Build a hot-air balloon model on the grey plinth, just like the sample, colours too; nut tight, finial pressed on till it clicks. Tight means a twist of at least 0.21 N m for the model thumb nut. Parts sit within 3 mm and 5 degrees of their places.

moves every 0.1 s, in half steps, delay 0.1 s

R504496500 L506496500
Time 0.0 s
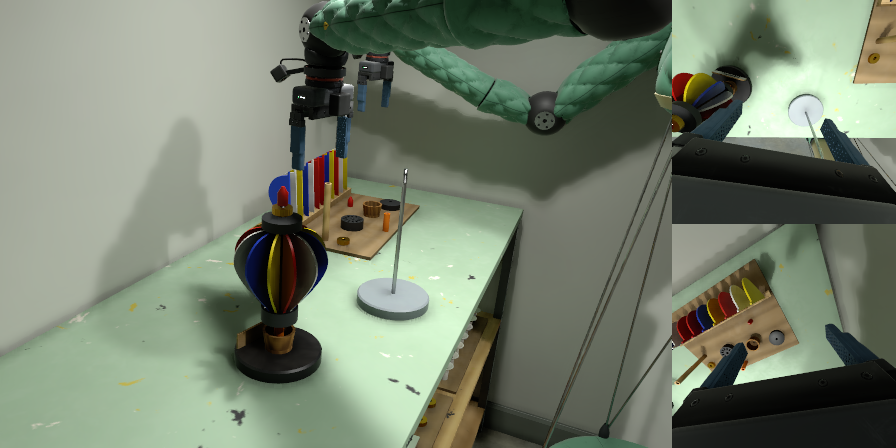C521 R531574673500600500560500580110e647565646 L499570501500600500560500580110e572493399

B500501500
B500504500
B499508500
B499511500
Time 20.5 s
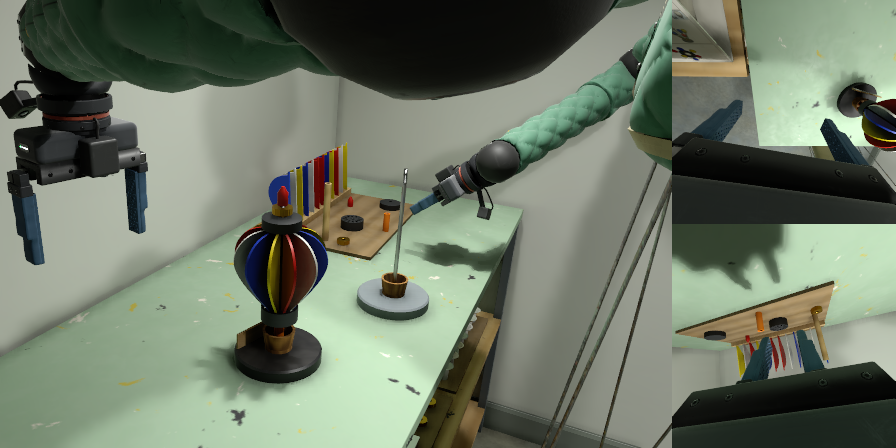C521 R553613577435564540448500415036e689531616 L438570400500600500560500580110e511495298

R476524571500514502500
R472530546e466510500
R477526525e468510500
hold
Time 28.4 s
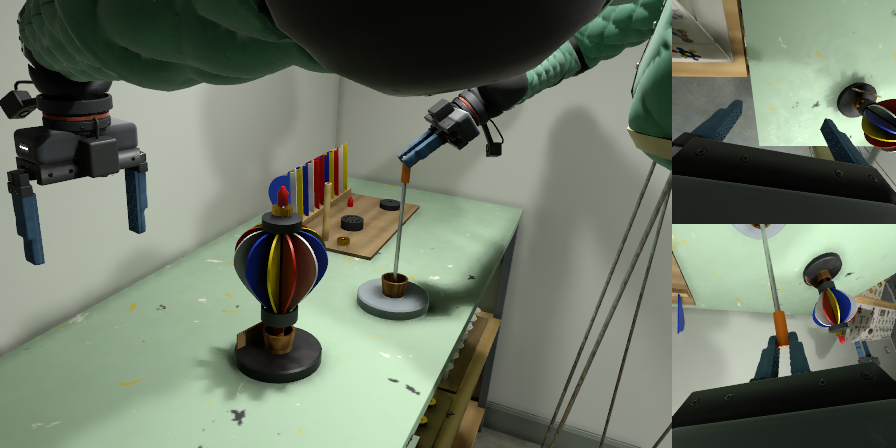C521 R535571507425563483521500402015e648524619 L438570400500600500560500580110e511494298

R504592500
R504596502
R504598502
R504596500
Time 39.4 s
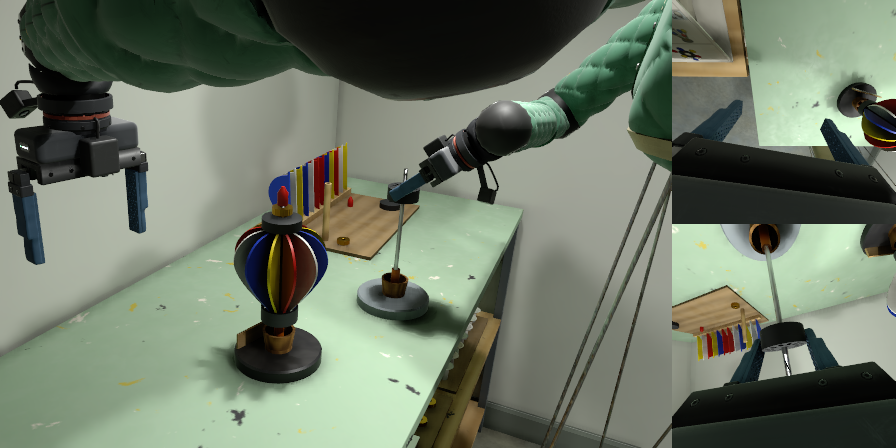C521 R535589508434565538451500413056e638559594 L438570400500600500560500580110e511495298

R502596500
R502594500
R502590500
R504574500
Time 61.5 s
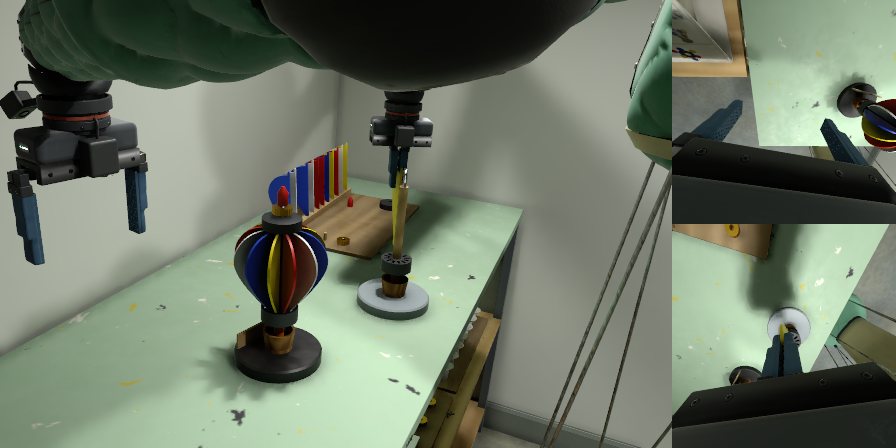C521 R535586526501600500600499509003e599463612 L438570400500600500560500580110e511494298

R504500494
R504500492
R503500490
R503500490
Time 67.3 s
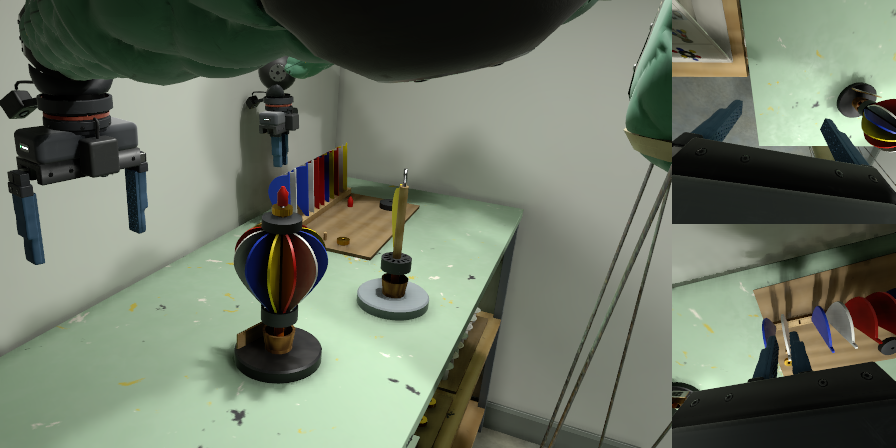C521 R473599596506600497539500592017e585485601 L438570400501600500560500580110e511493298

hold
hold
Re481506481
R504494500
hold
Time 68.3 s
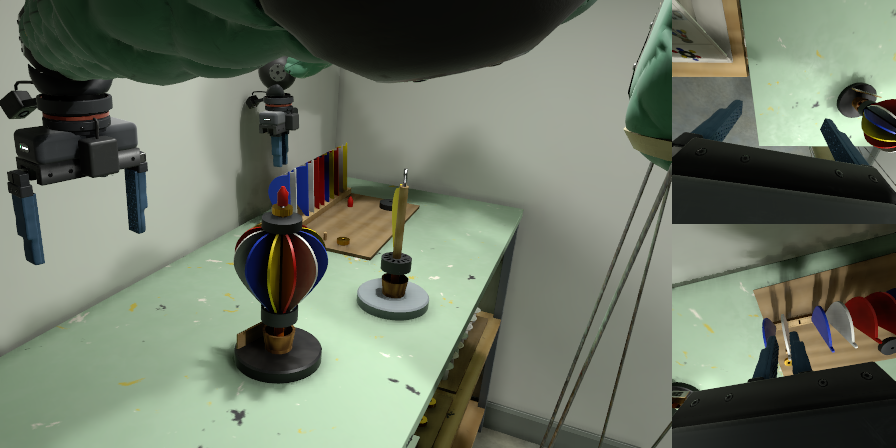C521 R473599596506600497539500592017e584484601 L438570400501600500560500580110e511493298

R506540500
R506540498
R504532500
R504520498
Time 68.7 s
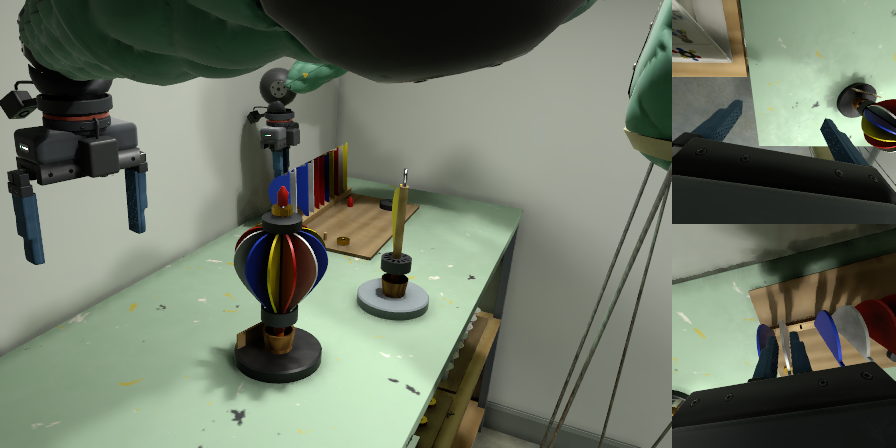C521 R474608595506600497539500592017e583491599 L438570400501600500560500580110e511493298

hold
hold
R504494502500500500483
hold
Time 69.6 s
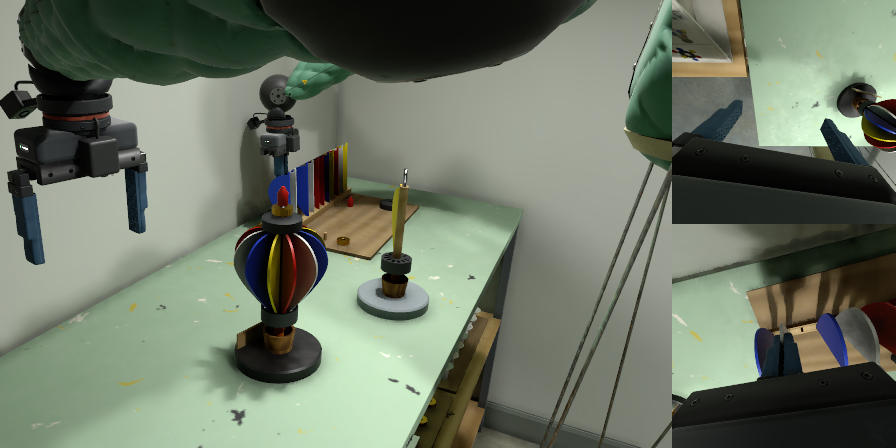C521 R474611595506600497539500592003e583493598 L438570400501600500560500580110e511493298

R502470500
R500456502
R502450500500502500500
R510438501500512502500
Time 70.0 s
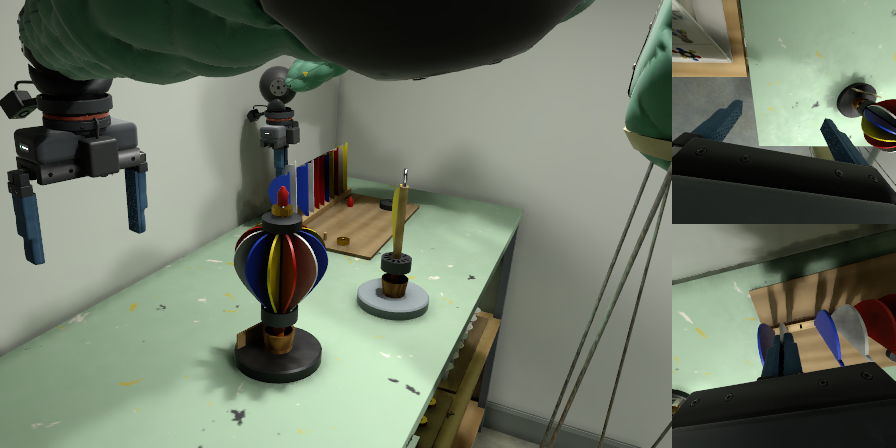C521 R474604595506600497539500592003e584488600 L438570400501600500560500580110e511493298

R520430499500528502500
R539428488500556500500e523450523
R553432471500580500500e525444525
R560440455500590500500
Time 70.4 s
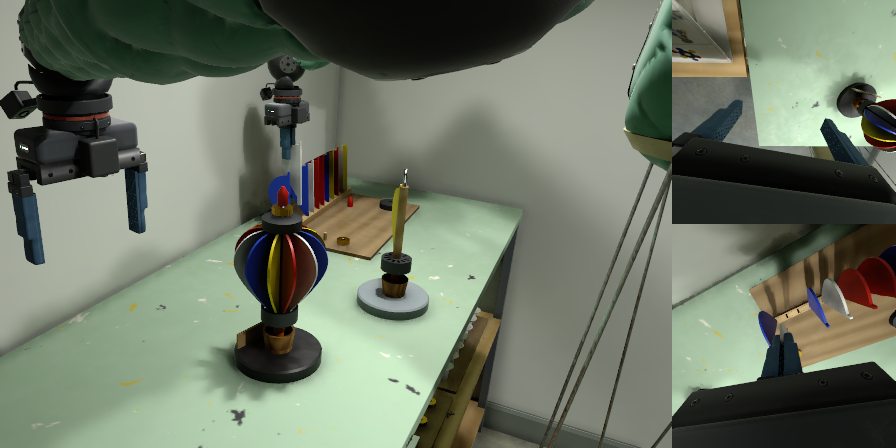C521 R479592594504600496564500577003e589479605 L438570400501600500560500580110e511493298

R559448443500592500500
R554456431500592500500
R552464425500590500500e504458502
R550470419500588498500e496454494
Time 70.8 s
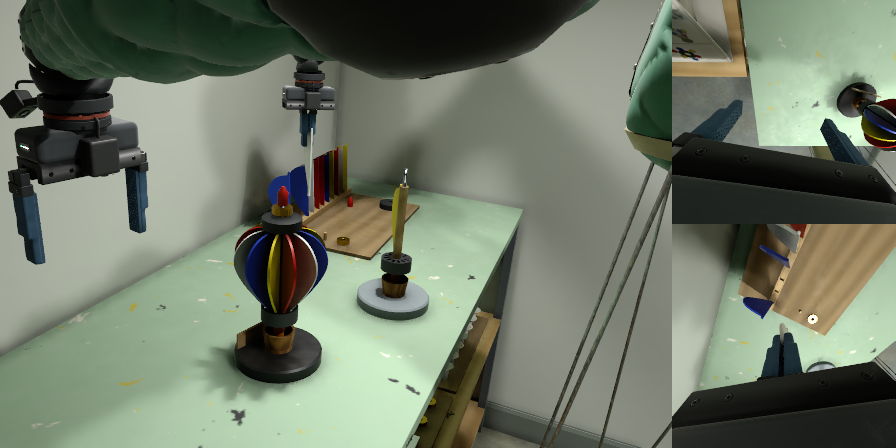C521 R490582581500600495598501522003e598465611 L438570400500600500560500580110e511493298

R548472415500586498500
R547474411500586500500
R547480411500582500500
R547482411500580498500e473468477
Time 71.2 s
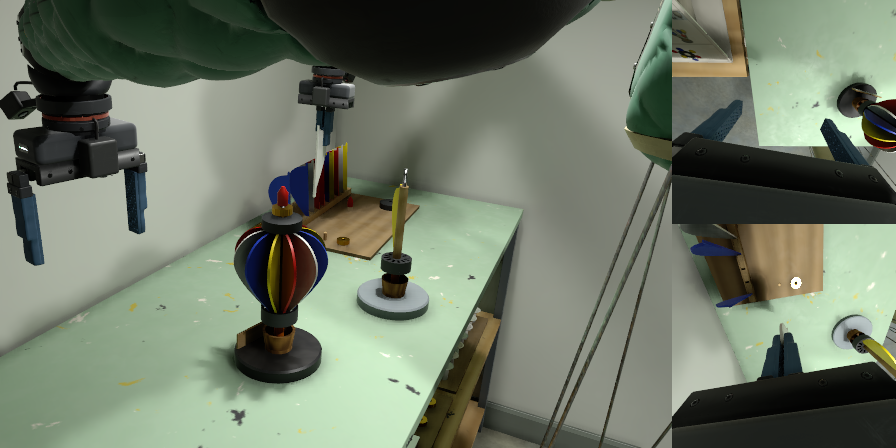C521 R501576561498600497589500455003e599452611 L438570400501600500560500580110e511493298

R545484407500582498500
R545484403502582498500
R543488404500580498500
R543488402500580498500e454480462
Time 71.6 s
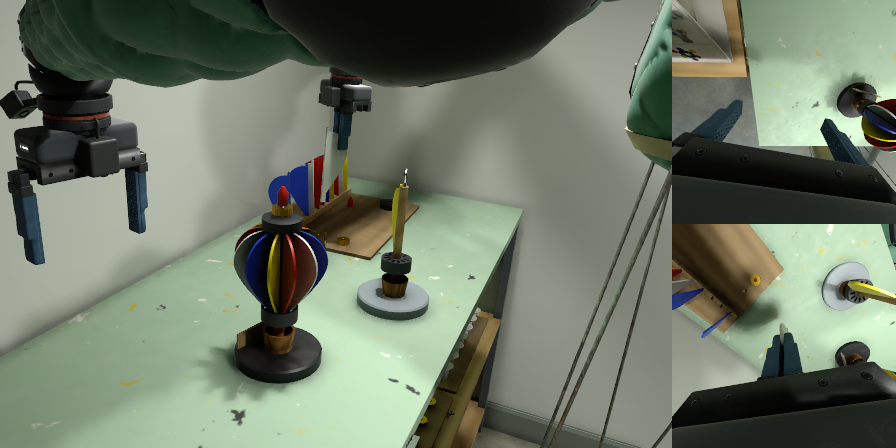C521 R510574541497600499550500413003e593444605 L438570400501600500560500580110e511494298

R543490402500582498500e452484461
R545490401500582498500e463518476
R547492401500584498500e482578503
R549494401500584500500e499634524
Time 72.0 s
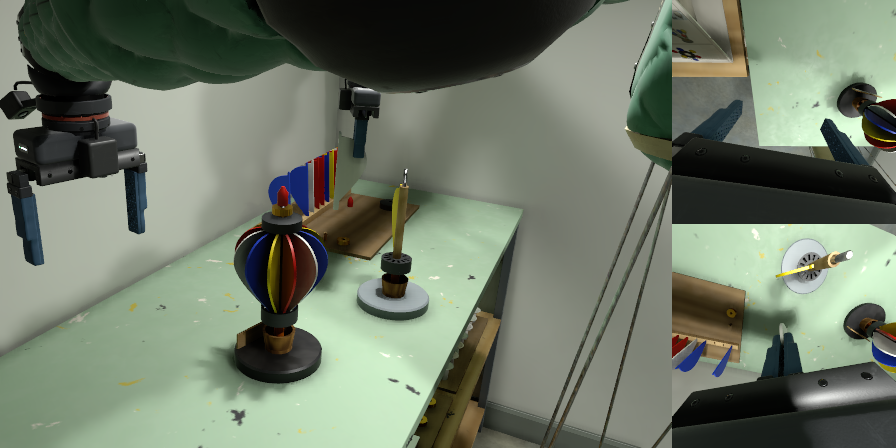C521 R518572521498600500493500400003e587447602 L438570400501600500560500580110e511494298

R547496405500586500500e495644514
R547498405498588500500e477606491
R547500405498590498500e460562472
R545502407500588498500
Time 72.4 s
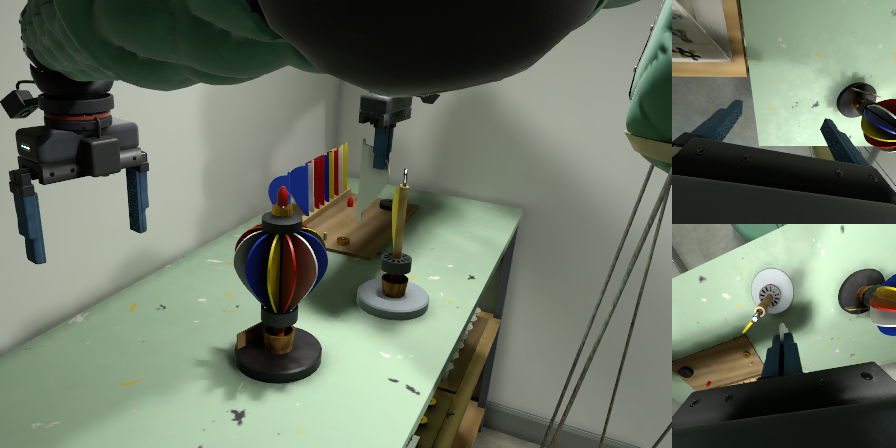C521 R527572501499600501436500423003e584467602 L438570401500600500560500580110e511494298

R547512413500590498500
R550518423498592500500
R547528445498584500500e481564479
R535536480498560500500e495552490
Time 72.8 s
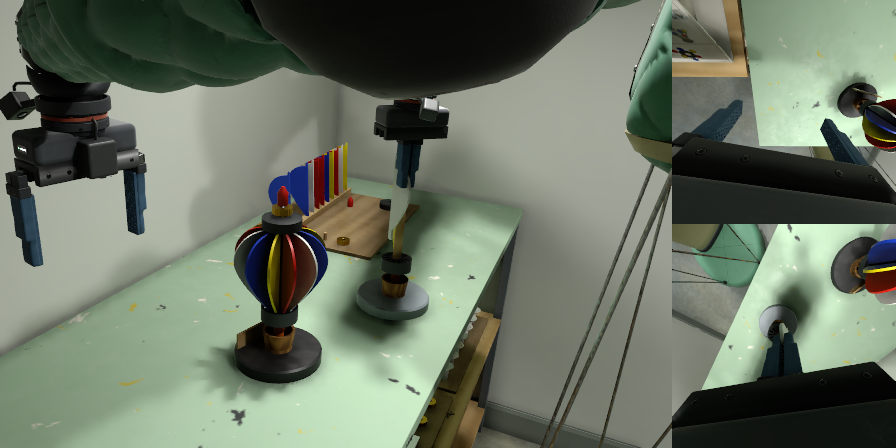C521 R536575486500600500405500470003e579476597 L438570400501600500560499580110e511494298

R520542507498536500500
R509544522
R503536522500504500500
R501518512
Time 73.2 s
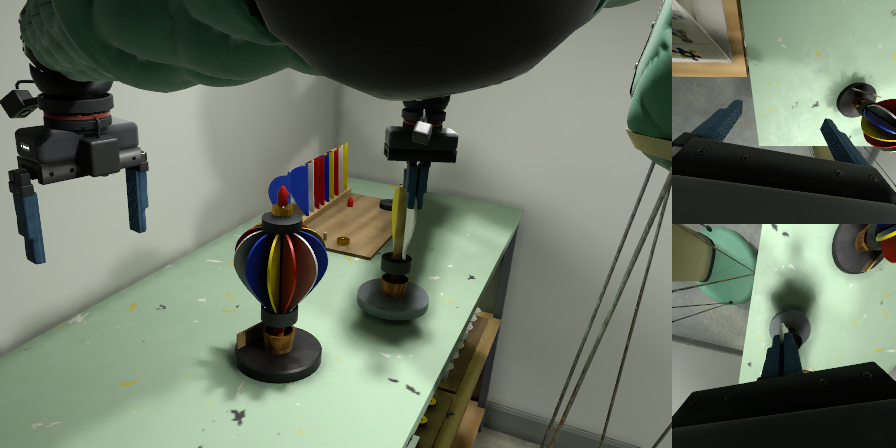C521 R539584487500600499400500492003e581485598 L438570401500600500560500580110e511494298

R502506504
hold
hold
hold
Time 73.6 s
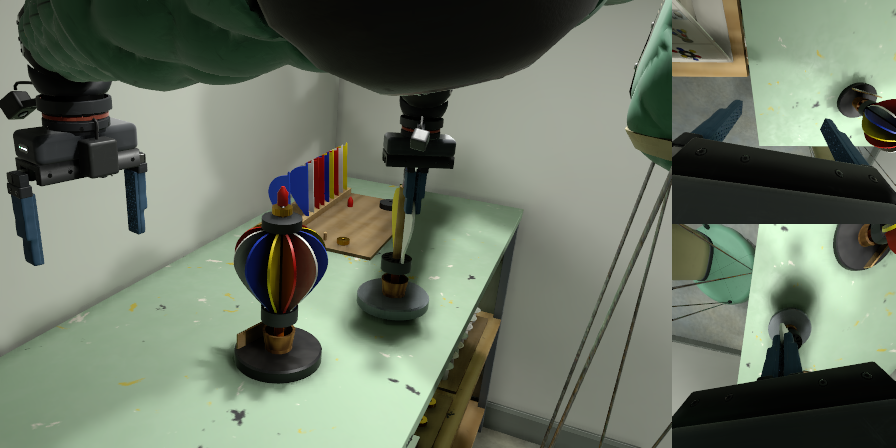C521 R539586488500600500400500492003e582487598 L438570400501600500560500580110e511494298

hold
hold
hold
R502498500
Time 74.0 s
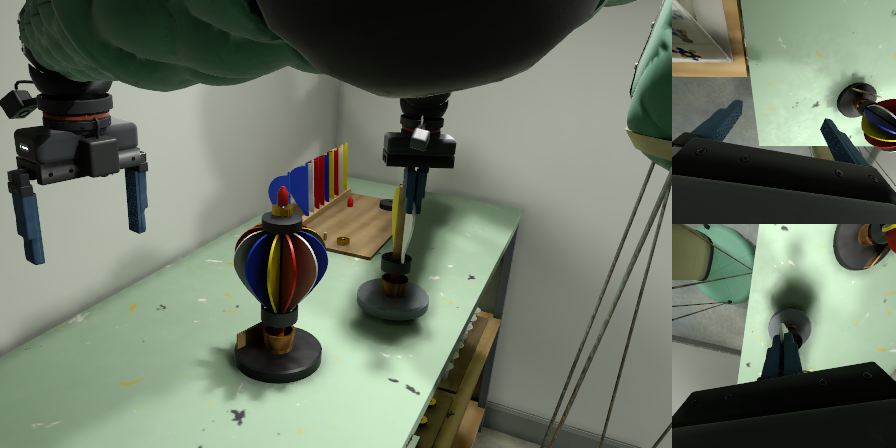C521 R539586489500600500400500492003e582486599 L438570400500600500560500580110e511494298

hold
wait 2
R504498504
R502498508
R501500510
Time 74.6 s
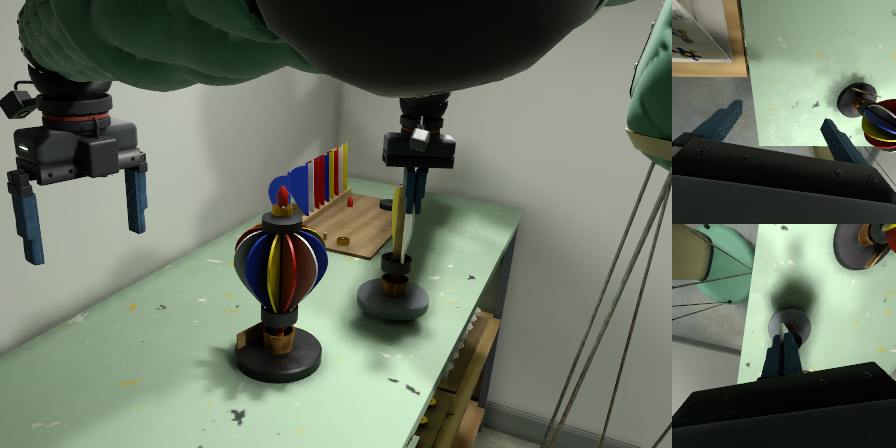C521 R539586489500600500400500492003e582486599 L438570400500600500560500580110e511494298

R501500510
R503500512
R503500512
R501500512
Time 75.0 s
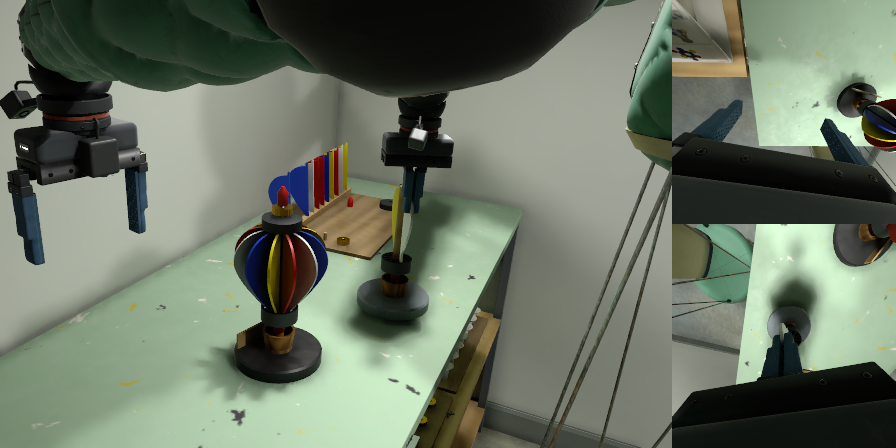C521 R538587491500600500400500492003e583486600 L438570400501600500560500580110e511494298

R501500510e498498498
R501502510e498496500
R503504510
R502504508
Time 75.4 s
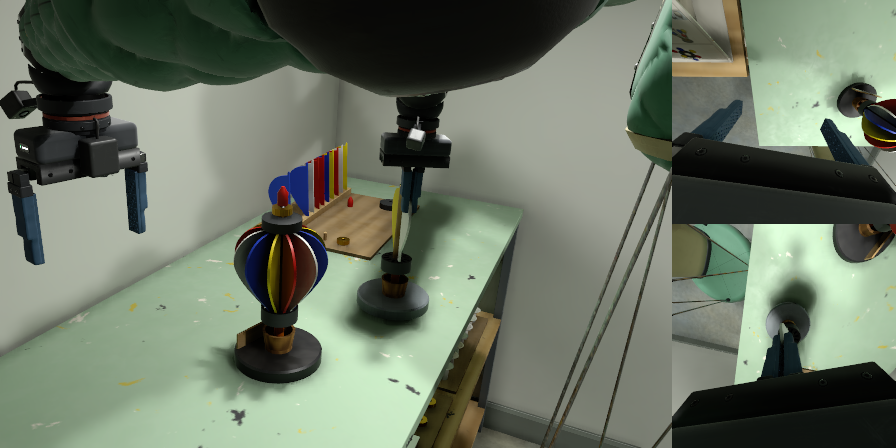C521 R538587493500600500400500492003e584486601 L438570400500600500560500580110e511494298

R502504504
R504506502
R504504500
R504504500
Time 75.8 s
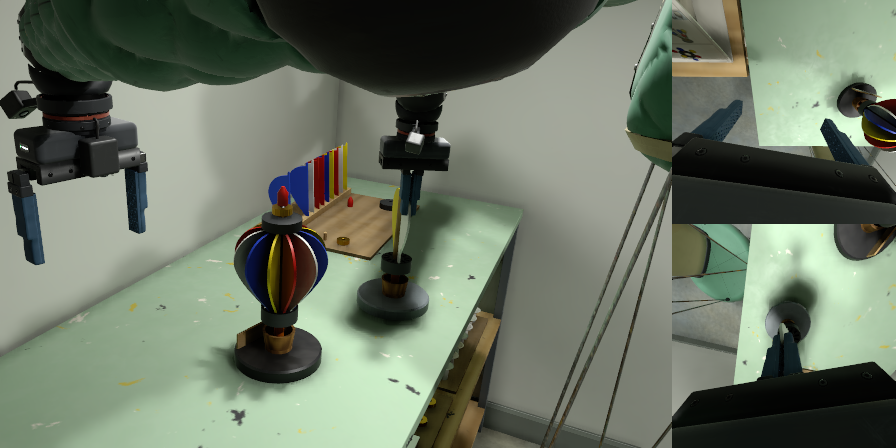C521 R538589494500600500400500492003e585486601 L438570400500600500560500580110e511494298

R502506500
R504508500
R504508500
R504508500
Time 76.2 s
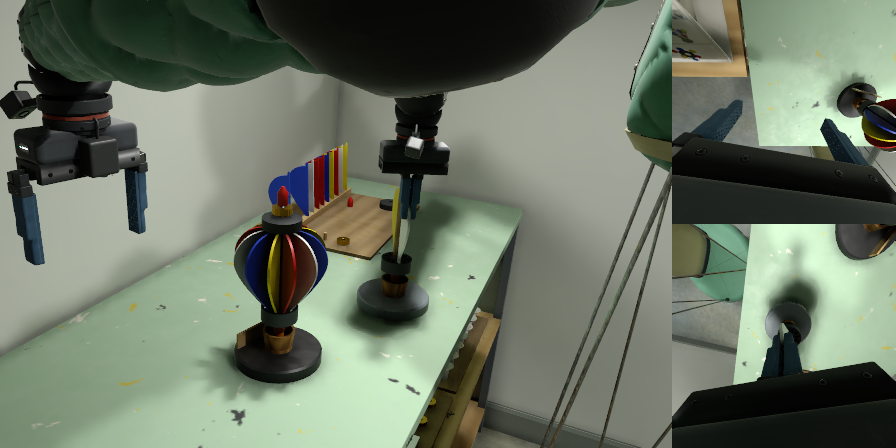C521 R538591494500600500400500492003e585488601 L438570400501600500560500580110e511494298

R502508502
R502506502
R502502500
hold
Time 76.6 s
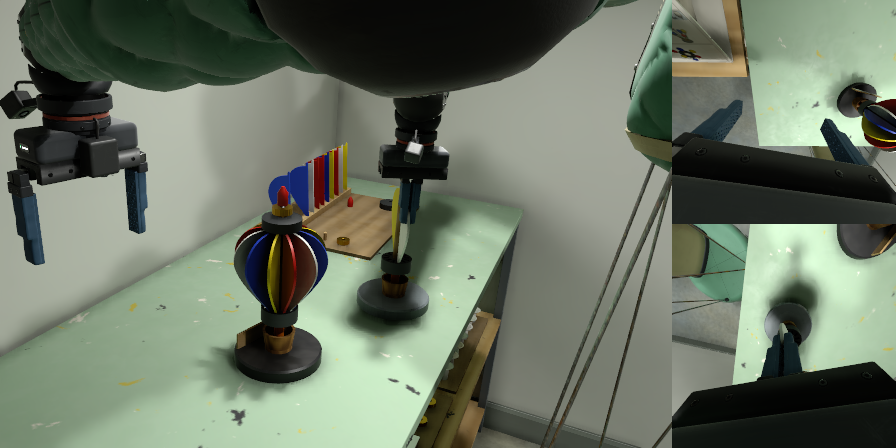C521 R538593494500600500400500492003e585489601 L438570400500600500560500580110e511494298

hold
hold
R504498500500500500514
R504498502500500500509
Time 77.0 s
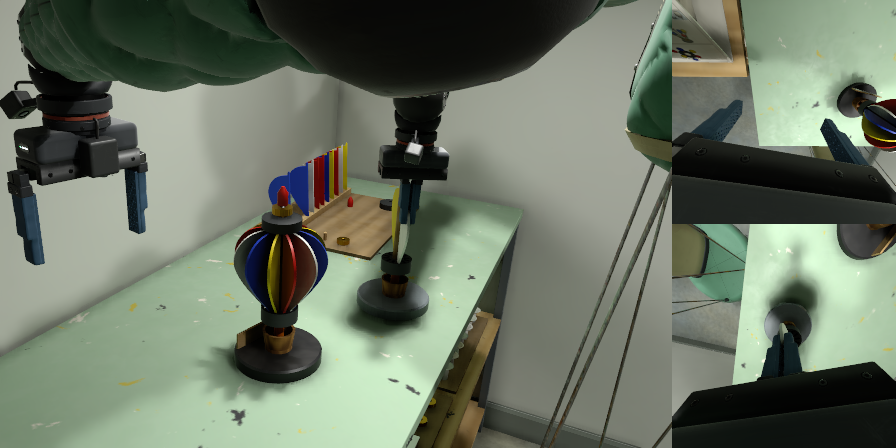C521 R538593494500600500400500492009e585489601 L438570400501600500560500580110e511494298

hold
hold
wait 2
R502488500
R502474500
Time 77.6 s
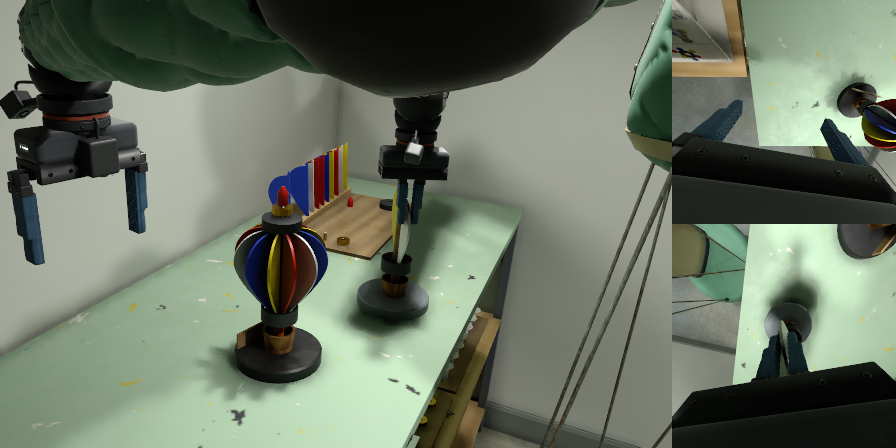C521 R538593494500600500400500492012e585489601 L438570400500600500560500580110e511494298

R504458498498502500500e496474500
R506448496496506498500
R511448485484514493500
R516456471467528484500
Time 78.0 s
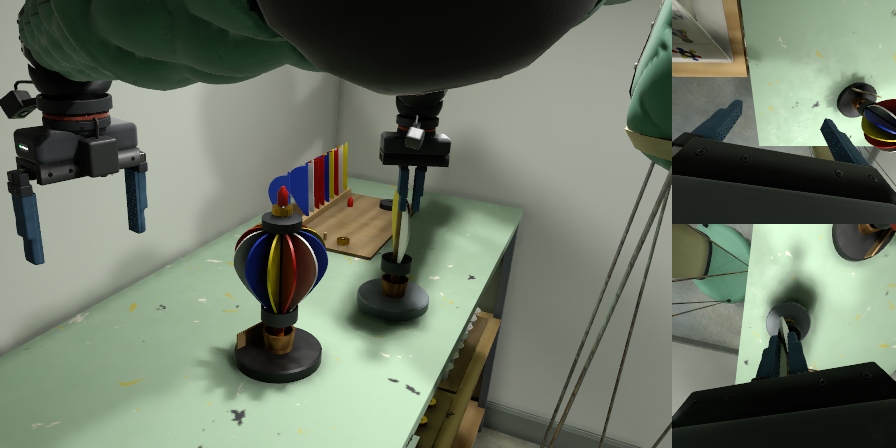C521 R538586493501600498400501494012e585485602 L438570400500600500560500580110e511494298

R510458459451544479500
R493452452439556479500e572574534
R465442454433562482504e576582530
R436436461429566486500e575588522
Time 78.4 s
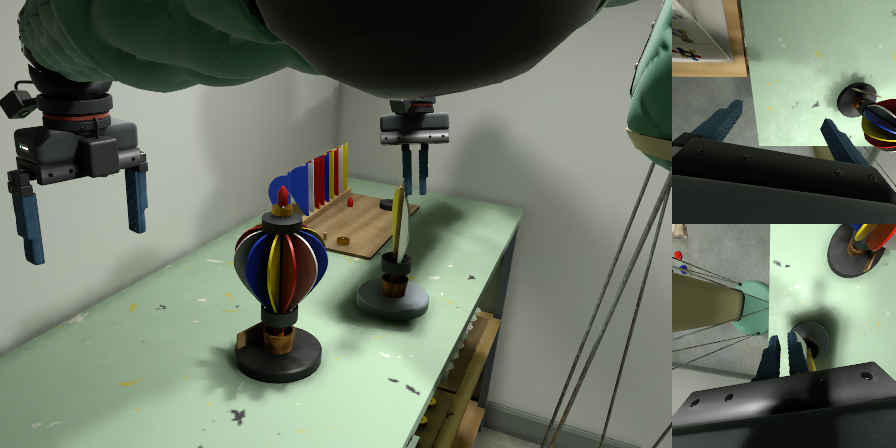C521 R539576486508594466403516519012e598493609 L438570400500600500560500580110e511494298

R409436481434568496500e571586514
R388442506442568503500
R399454519458558506500e532526508
R431472524476538507500e489444511
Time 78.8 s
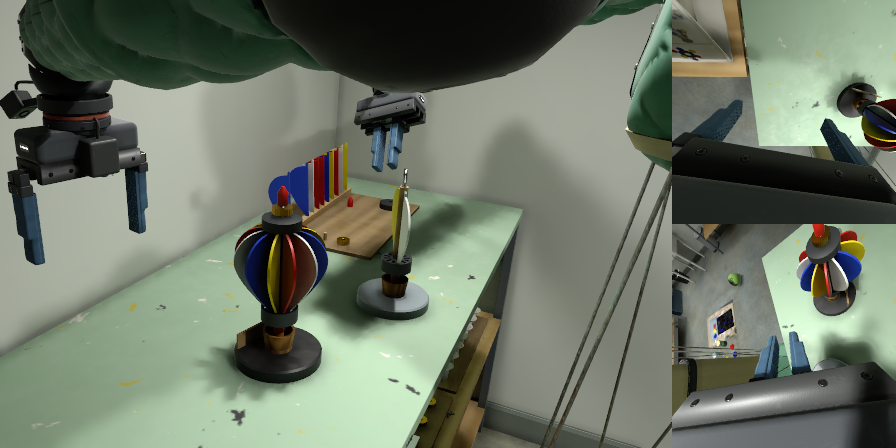C521 R521564481488569429421536549016e612509613 L438570400500600500560500580110e511494298

R459486522490522507500e462394510
R467492522494516506503e458390504
R469492522496516506500e464410498
R471490522496516506500e468424494
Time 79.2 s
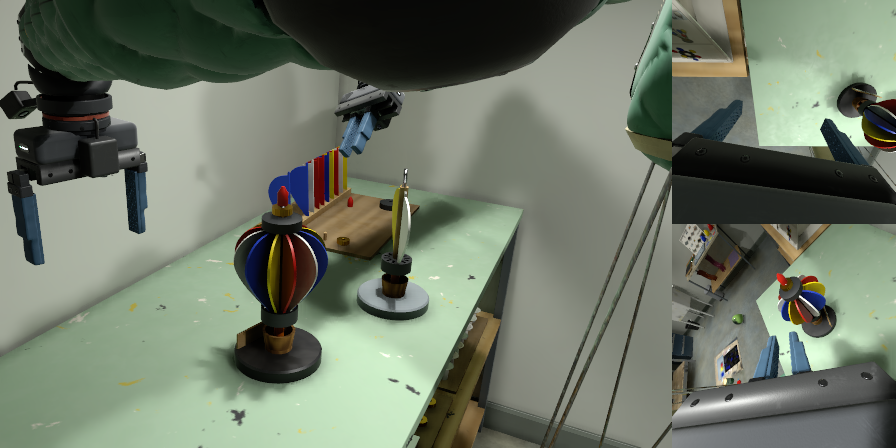C521 R509560487469559426431540561016e607486616 L438570400501600500560500580110e511494298

R473490521496514504496e469438490
R469492528498516504497e463428484
R460494540502520506500e452402473
R451496553504526508500e444386463
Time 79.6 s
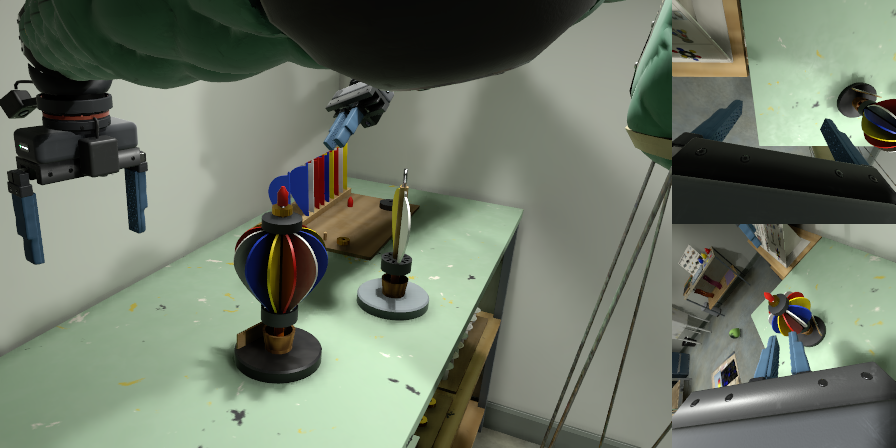C521 R503559491460557428437539567015e603473614 L438570400500600500560500580110e511494298

R447496559507528510500e446392455
R442502579513532509500
R437508604518536507504e447406441
R440508619522536505500e459424448
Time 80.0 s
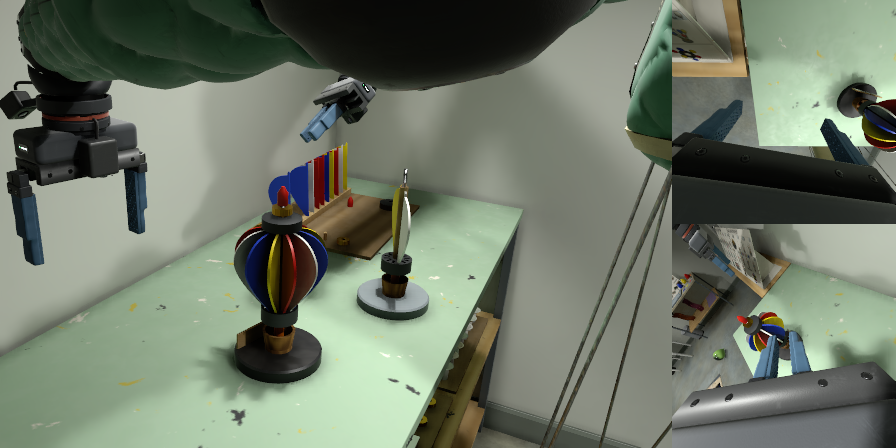C521 R491560504443557441449532580016e591446605 L438570400501600500560500580110e511494298

R447514631526536503497e465442454
R457516632526534499500e468456458
R465518630526532495500e468468462
R475520628526530493500e472482469
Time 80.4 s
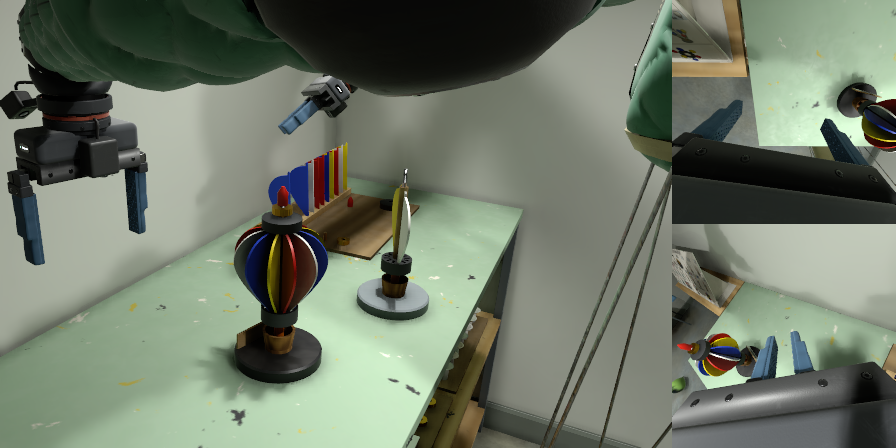C521 R479563530430563466470517594017e586432597 L438570400500600500560500580110e511494298

R482520621524528491500e483500485
R488520619521526487500e494516500
R494522618519524485500e496524506
R500524620517524481500e496528508
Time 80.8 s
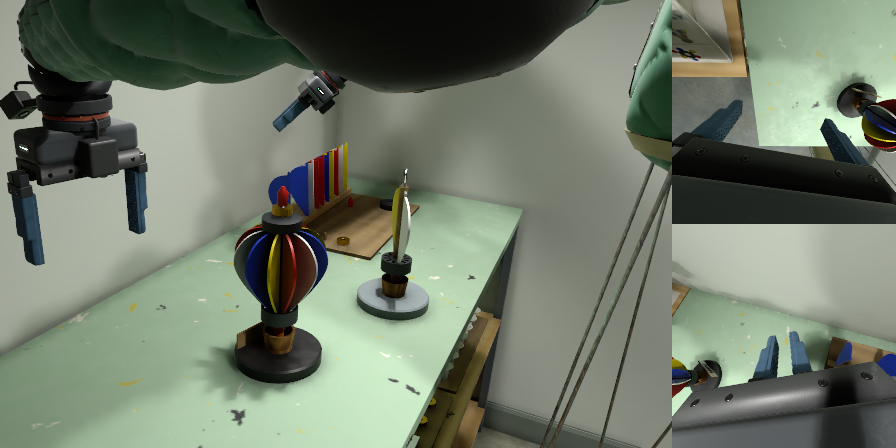C521 R473568559432573495493500600017e587431596 L438570400501600500560500580110e511494298

R504524618515524479500e492528504
R508526618511524477500e490530503
R512530614509522475500e486534501
R516532615507522474500e484540501
